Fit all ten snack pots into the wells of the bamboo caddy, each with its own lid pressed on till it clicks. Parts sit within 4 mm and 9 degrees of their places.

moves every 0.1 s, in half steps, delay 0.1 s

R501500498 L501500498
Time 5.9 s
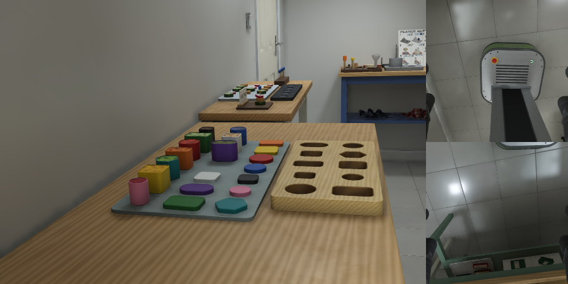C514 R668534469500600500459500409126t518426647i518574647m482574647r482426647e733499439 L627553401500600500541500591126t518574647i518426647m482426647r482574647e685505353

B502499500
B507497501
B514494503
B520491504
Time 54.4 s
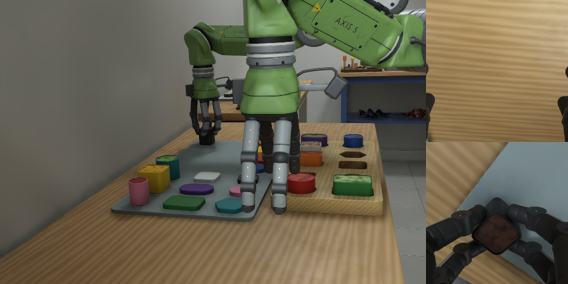C514 R488575578500600500543500410016t519484646i518516645m482516645r482483646e562507555 L515552395500600500473500404126t518574647i518426647m482426647r482574647e579512431

R508476491i500485494
R514458478i500484494r500516494
R529450451t500511496m500485494r500516493
R544454424i500483494m500484494r500517493
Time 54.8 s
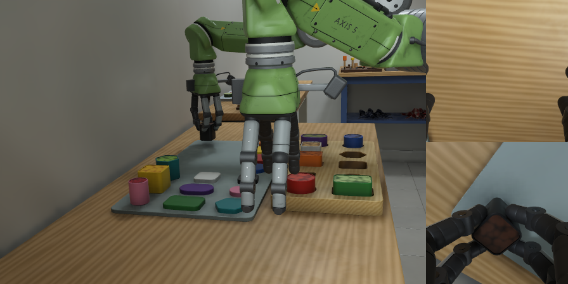C514 R490569575500600500543500410016t519484646i518516645m482516645r482483646e566508551 L515552395500600500473500404126t518574647i518426647m482426647r482574647e579512431

R550466411500498500500
R554476407i500483493
R555486405498498499500
R554492404
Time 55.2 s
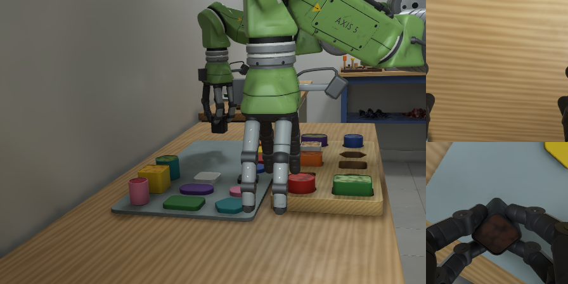C514 R501562555499600501544501410015t519484646i518516646m482516645r482484646e578514542 L515552395500600500473500404126t518574647i518426647m482426647r482574647e579512431

R554496404500496497500
R554496404
R555498402498498499500
R555500402498498499500
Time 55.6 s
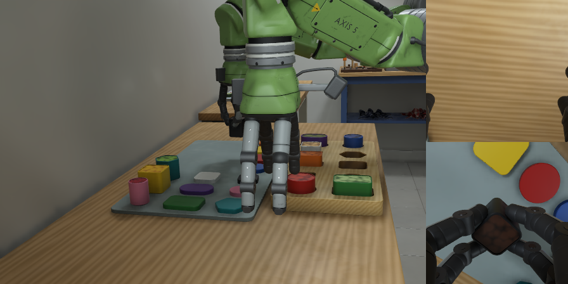C514 R512561535499600501546501411015t519484646i518516646m482516645r482484646e589518534 L515552395500600500473500404126t518574647i518426647m482426647r482574647e579512431

R557500404498496499500
R555500405
R554500404498498499500
R554502404498498499500
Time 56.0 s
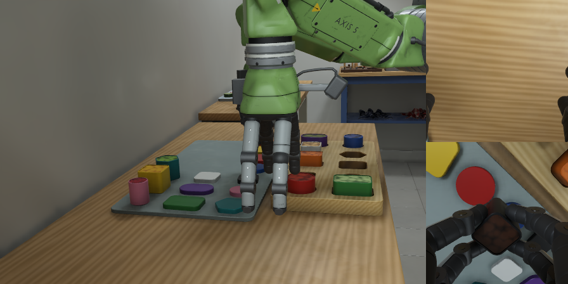C514 R523561514499600501547501412015t519484646i518516646m482516645r482484646e597520529 L515552395500600500473500404126t518574647i518426647m482426647r482574647e579512431

R554504404498496499500
R554506407
R552512412
R545518420
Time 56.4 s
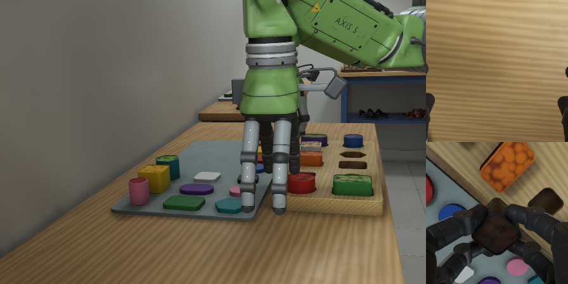C514 R535562493499600501549501413015t519484646i518516646m482516645r482484646e602522525 L515552395500600500473500404126t518574647i518426647m482426647r482574647e579512431

R533522444
R519522472
R509512489
hold
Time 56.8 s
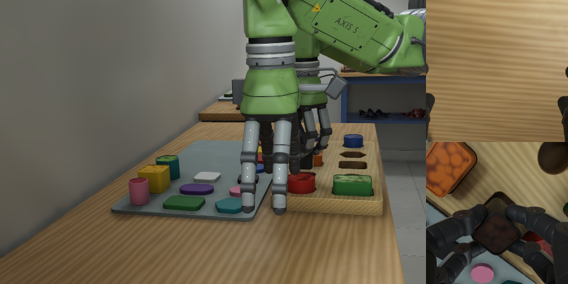C514 R541567482500600501549501413015t519484646i518516646m482516645r482484646e603525523 L515552395500600500473500404126t518574647i518426647m482426647r482574647e579512431

R502498501497498500500
R503500503
R503500503
hold
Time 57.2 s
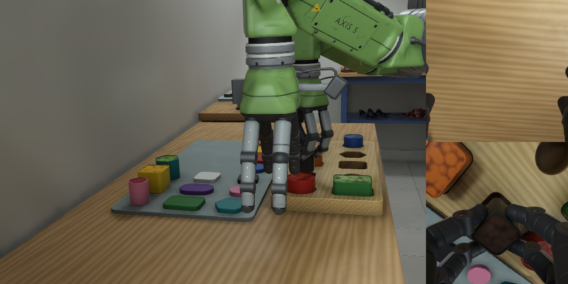C514 R541567482500600500550500413015t519484646i518516646m482516645r482484646e603525523 L515552395500600500473500404126t518574647i518426647m482426647r482574647e579512431

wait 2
Rt499511495i501484493m501484493r501517493
Ri501484493m501484493r501517493
Ri501484493m501484493r501517493
Ri501484494m501484494r501517493
Ri501484494m501484494r501517493
R502506504t499505498i501492497m501492497r501509497
R502518504502500501500t500499500i500499500m500499500r500501500
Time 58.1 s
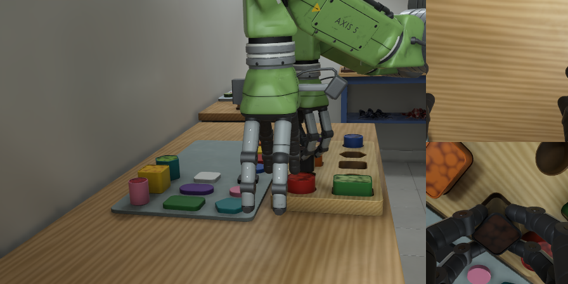C514 R541568482500600500550500413015t519484645i518516646m482516646r482484646e603525523 L515552395500600500473500404126t518574647i518426647m482426647r482574647e579512431

R503530503500502503500i500501500m500501500r500499500
R503534500t500499500i500501500m500501500r500499500
R502528501t500498500i500502500m500502500r500498500
R502518501t500497500i500502500m500502500r500498500
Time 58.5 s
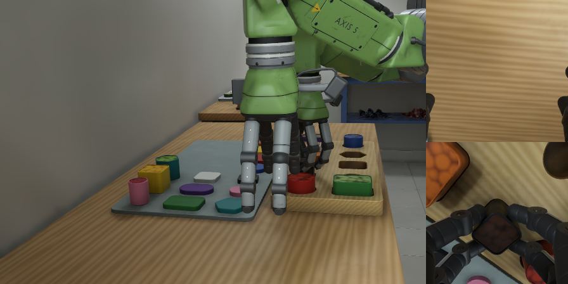C514 R541574482499600500549501413020t519482646i518518646m482518646r482481646e604528524 L515552395500600500473500404126t518574647i518426647m482426647r482574647e579512431

R503508503t500496500i500504500m500504500r500496500
Ri500503499m500503499
Ri500503500m500502500
Rt500499500i500502500m500502500
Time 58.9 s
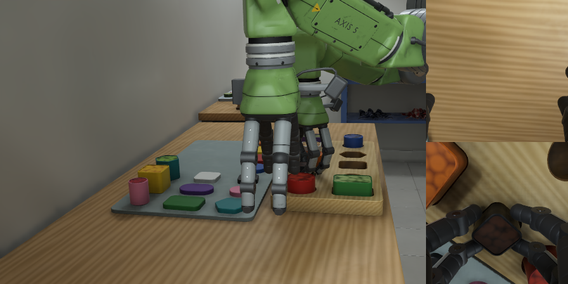C514 R541576483499600500549500413027t519478646i518522646m482522646r482477646e605529524 L515552395500600500473500404126t518574647i518426647m482426647r482574647e579512431

Rt500499501i500502501m500502501r500499500
R502488501t499498501 L499498504t500494500i500506500m500506500r500494500
R502466501i500502500 L494498513t500489500i500511500m500511500r500489500
R501444511500502500500i500501500r500499500 L483498525t500488500i500512500m500512500r500488500
R498426533500506500500m500501500e494486498 L472496539t500491500i500511500m500511500r500489500e489492504
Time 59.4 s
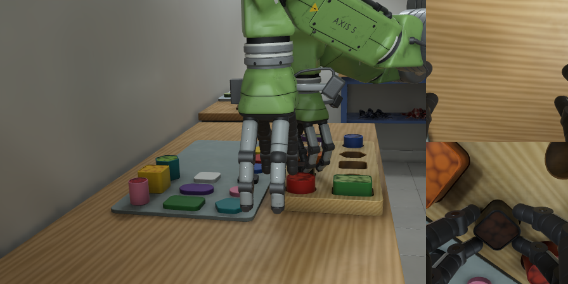C514 R541571483499600500549501413031t518476647i518523646m482523646r482477646e604526524 L514552397500600500473500404116t518566647i518434647m482434647r482566647e578512432

R497432558500510500500e493494502 L465496549t500493500i500511500m500511500r500489500e485490505
R493454584500514500500 L461498554t500495500i500511500m500511500r500489500
R493476603501516498500 L459498557t500495500i500511500m500511500r500489500
R493488610501516498500 L459496557t500494500i500511500m500511500r500489500
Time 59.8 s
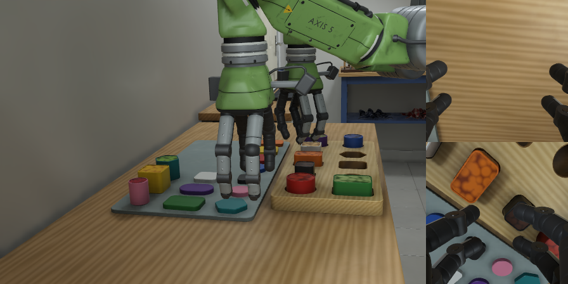C514 R539558500498600499540500408031t518476647i518524646m482524646r482476646e606525529 L504552409501600500473500404091t518556647i518449647m482449647r482551647e574511433

R491494608501516498500 L460498555t500493500i500511500m500511500r500489500
R491496608503516500500 L459498554t500492500i500511500m500511500r500489500
R494498608503516500500 L459498554t500491500i500512500m500512500r500488500
R494498608503516500500 L460498555t500491500i500510500m500510500r500490500
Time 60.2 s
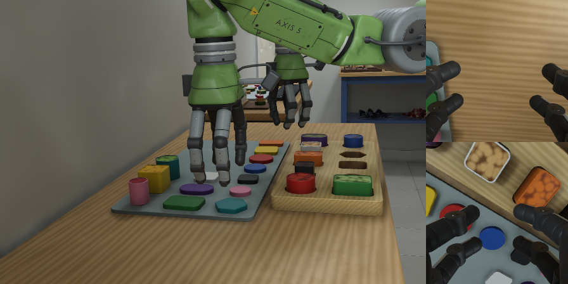C514 R537557520499600499530500405031t518476647i518524646m482524646r482476646e608523534 L496552419501600500473500404072t518548647i518460647m482460647r482540647e567511435

R494496608501516498500 L460498555t500491500i500505500m500505500r500495500
R497496608500516500500 L460498555t500491500i500504500m500504500r500496500
R501496609502516501500 L459498554t500500499
R509496608503516500500 L459498554t500496499i500509498m500509498r500491498
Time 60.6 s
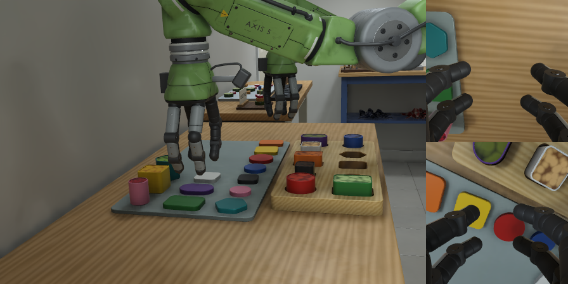C514 R535556543499600499518499402031t518476647i518524646m482524646r482476646e607522538 L486552431501600499473500404054t518537647i518467647m482467647r482533647e559511438

R518496608503516500500 L460500555t500497500i500501500m500501500r500499500
R526494604503516500500 L461502554t500495500i500499500m500499500r500501500
R537494601501516498500 L461504554t500495501
R546494597501518498500 L459504554t500497500
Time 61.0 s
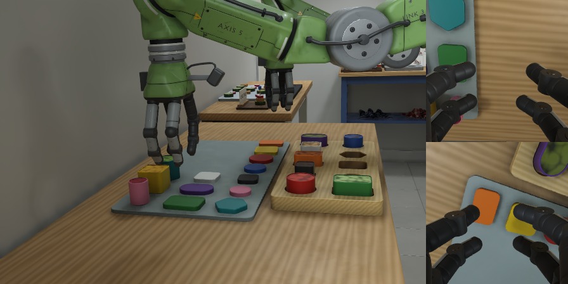C514 R539556566499600500506500400031t518476647i518524646m482524646r482476646e608520542 L477553443501600499473500404048t518534646i518470647m482470647r482530647e550510442

R552494593503518500500 L460506553
R561494589503516500500 L460508553
R566494586500516500500 L460512553
R569494583501516498500 L461516551
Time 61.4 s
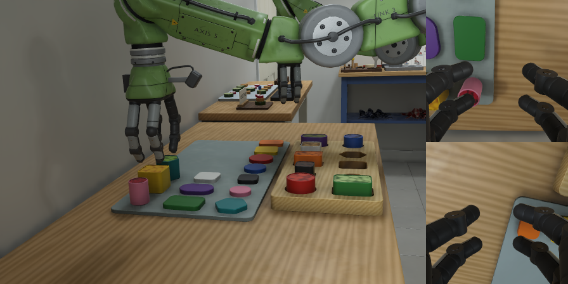C514 R551554586499600500494500400031t518476647i518524646m482524646r482476646e610519545 L467555454501600499473500404047t518531647i518469647m482469647r482531647e541508447

R570494581501516498500 L464522548
R571494580501516498500 L466530545
R570492578501516498500 L473534535
R566494573501514498500 L483536523
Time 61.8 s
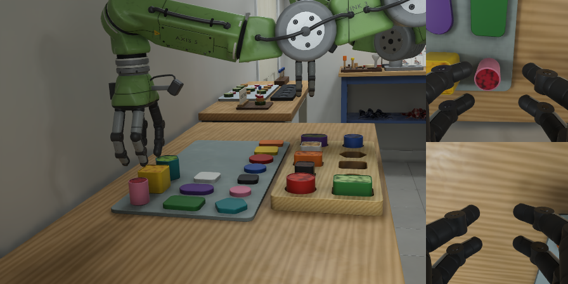C514 R566553604499600499481499402031t518476647i518524646m482524646r482476646e612517549 L459561465501600499473500404047t518531647i518469647m482469647r482531647e534506452

R555494558501512498500 L494530510
R540494540501508498500 L500522503
R521496521503504500500 L501512498
R508498507
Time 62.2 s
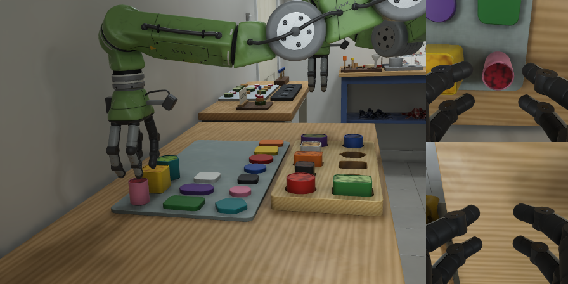C514 R576552616500600499474499403031t518476647i518524646m482524646r482476646e612516553 L457567467501600500473500404047t518531647i518469647m482469647r482531647e533506453

hold
hold
hold
hold
